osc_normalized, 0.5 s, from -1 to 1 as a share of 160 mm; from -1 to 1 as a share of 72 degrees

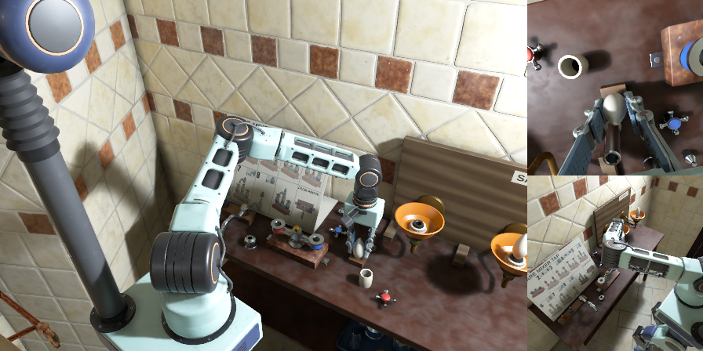R 549 -86 55, -1 0 -100, -18 98 0, 33. Camera -255 -458 991, 59 53 -61, 64 -77 -6

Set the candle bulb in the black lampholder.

[-0.089, -0.048, 0.557, 0.001, 0.002, 0.136, 0.59]
